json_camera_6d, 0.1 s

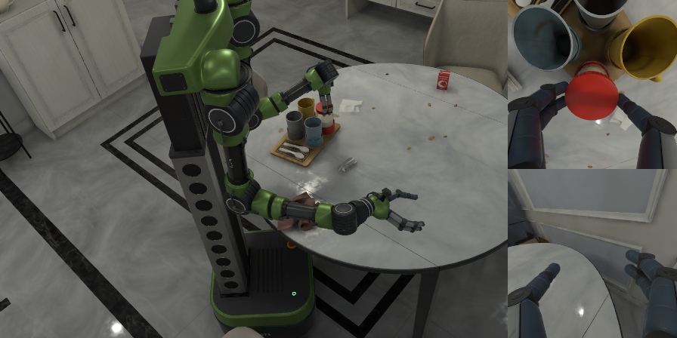R 496 129 1465, 99 14 2, -9 72 -68, 95, tips 0 -57 146, 12 55 146, -12 55 146. L 300 -266 2031, 15 69 71, -14 -70 70, 64, tips 0 41 145, 12 -41 147, -12 -41 147. Base. Camera 2188, -15 -69 -71
{"right": {"position": [0.496, 0.129, 1.465], "rotation": [0.110, -0.675, -0.730, -0.095, 0.724, -0.684], "gripper": 0.095, "thumb": [0.000, -0.057, 0.146], "index": [0.012, 0.055, 0.146], "middle": [-0.012, 0.055, 0.146]}, "left": {"position": [0.300, -0.266, 2.031], "rotation": [-0.980, 0.199, 0.008, -0.136, -0.697, 0.704], "gripper": 0.064, "thumb": [0.000, 0.041, 0.145], "index": [0.012, -0.041, 0.147], "middle": [-0.012, -0.041, 0.147]}, "base": [0.000, 0.000, 0.000]}

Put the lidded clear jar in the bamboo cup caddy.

{"right": {"position": [0.496, 0.129, 1.465], "rotation": [0.110, -0.675, -0.730, -0.095, 0.724, -0.684], "gripper": 0.095, "thumb": [0.000, -0.057, 0.145], "index": [0.012, 0.056, 0.146], "middle": [-0.012, 0.056, 0.146]}, "left": {"position": [0.302, -0.255, 2.043], "rotation": [-0.980, 0.201, 0.009, -0.137, -0.698, 0.703], "gripper": 0.049, "thumb": [0.000, 0.021, 0.142], "index": [0.012, -0.024, 0.144], "middle": [-0.012, -0.024, 0.144]}, "base": [0.000, 0.000, 0.000]}
